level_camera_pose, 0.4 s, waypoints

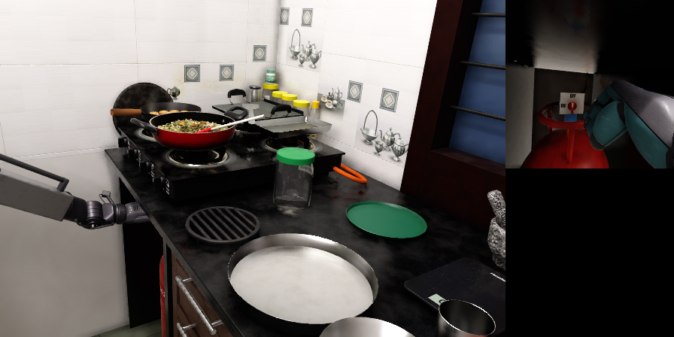R -280 645 1233, 47 60 64, 83 -55 -9, 0, tips 21 45 80, 18 49 119, 6 36 87, -9 31 78, -19 32 71. Base. Camera 1319, 2 35 94, 100 -5 0
R430661558547560564583445491000t500500500i500500500m500500500r500500500l500500500 B500500500

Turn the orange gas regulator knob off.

R412661548547561564583445491000
